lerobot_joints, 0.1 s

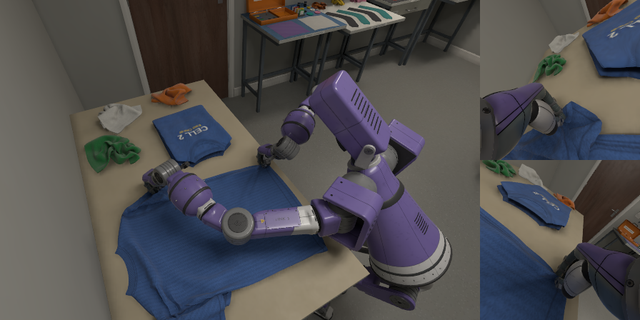R joints 141 7 -97 112 -112 102 -56, 480 59 815, 2 0 -100, 93 -36 2, 0, tips 17 46 119, 21 59 124, 4 58 124, -13 56 122. L joints 122 53 -70 57 74 -61 6, 709 438 823, 3 1 -100, -100 -6 -3, 0, tips 15 -51 119, 19 -56 125, 3 -54 124, -12 -50 121. Torso joints 220. Base. Camera 50 745 1697, 44 -53 -73, -76 -65 2
{"right_j1.pos": 140.9, "right_j2.pos": 6.7, "right_j3.pos": -97.0, "right_j4.pos": 111.7, "right_j5.pos": -112.4, "right_j6.pos": 102.3, "right_j7.pos": -56.4, "right_grip.pos": 0, "right_thumb_x.pos": 17.0, "right_thumb_y.pos": 46.5, "right_thumb_z.pos": 119.5, "right_index_x.pos": 21.3, "right_index_y.pos": 59.3, "right_index_z.pos": 124.4, "right_middle_x.pos": 4.0, "right_middle_y.pos": 58.4, "right_middle_z.pos": 123.8, "right_ring_x.pos": -13.0, "right_ring_y.pos": 56.3, "right_ring_z.pos": 122.0, "left_j1.pos": 121.6, "left_j2.pos": 53.1, "left_j3.pos": -69.7, "left_j4.pos": 56.7, "left_j5.pos": 74.3, "left_j6.pos": -61.3, "left_j7.pos": 5.8, "left_grip.pos": 0, "left_thumb_x.pos": 14.9, "left_thumb_y.pos": -50.8, "left_thumb_z.pos": 119.4, "left_index_x.pos": 19.4, "left_index_y.pos": -56.0, "left_index_z.pos": 125.3, "left_middle_x.pos": 3.4, "left_middle_y.pos": -53.6, "left_middle_z.pos": 124.3, "left_ring_x.pos": -12.1, "left_ring_y.pos": -50.5, "left_ring_z.pos": 121.5, "t1.pos": 219.5, "forward.pos": 0.0, "left.pos": 0.0, "turn_left.pos": 0.0}

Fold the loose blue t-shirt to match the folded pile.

{"right_j1.pos": 140.8, "right_j2.pos": 6.4, "right_j3.pos": -97.0, "right_j4.pos": 112.0, "right_j5.pos": -112.1, "right_j6.pos": 102.4, "right_j7.pos": -56.0, "right_grip.pos": 0, "right_thumb_x.pos": 20.0, "right_thumb_y.pos": 69.5, "right_thumb_z.pos": 107.5, "right_index_x.pos": 19.3, "right_index_y.pos": 38.3, "right_index_z.pos": 116.4, "right_middle_x.pos": 5.0, "right_middle_y.pos": 49.4, "right_middle_z.pos": 120.8, "right_ring_x.pos": -13.0, "right_ring_y.pos": 54.3, "right_ring_z.pos": 122.0, "left_j1.pos": 121.6, "left_j2.pos": 53.1, "left_j3.pos": -69.7, "left_j4.pos": 56.6, "left_j5.pos": 74.3, "left_j6.pos": -61.3, "left_j7.pos": 5.8, "left_grip.pos": 0, "left_thumb_x.pos": 19.7, "left_thumb_y.pos": -73.1, "left_thumb_z.pos": 106.1, "left_index_x.pos": 19.8, "left_index_y.pos": -34.0, "left_index_z.pos": 115.1, "left_middle_x.pos": 4.5, "left_middle_y.pos": -44.5, "left_middle_z.pos": 119.5, "left_ring_x.pos": -12.1, "left_ring_y.pos": -51.1, "left_ring_z.pos": 121.4, "t1.pos": 219.4, "forward.pos": 0.1, "left.pos": 0.1, "turn_left.pos": 0.0}
